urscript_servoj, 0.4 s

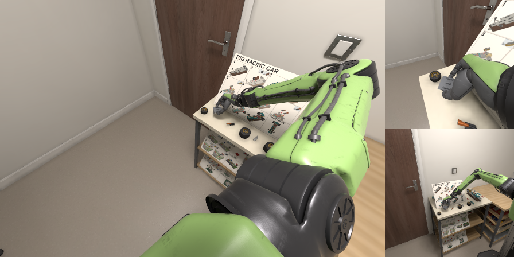R joints -44 96 89 0 140, 471 -507 63, 28 42 -86, 83 -56 0, 23, tips 15 20 125, 15 73 125, 6 44 64, -10 42 56. Torso joints 671. Base. Head -38 52. Camera 109 -47 619, 48 -38 -79, -61 -79 0
servoj([-0.7611, 1.6692, 1.5604, 0.0058, 2.4394])
rq_move(194)
set_thumb([0.015, 0.020, 0.125])
set_index([0.015, 0.073, 0.125])
set_middle([0.006, 0.044, 0.064])
set_ring([-0.010, 0.042, 0.056])
set_torso([0.671])
set_base([0.000, 0.000, 0.0000])
set_head([-0.6619, 0.9086])

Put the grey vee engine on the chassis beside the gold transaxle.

servoj([-0.7584, 1.6723, 1.5550, 0.0154, 2.4425])
rq_move(233)
set_thumb([0.016, 0.030, 0.123])
set_index([0.016, 0.063, 0.124])
set_middle([0.006, 0.045, 0.063])
set_torso([0.719])
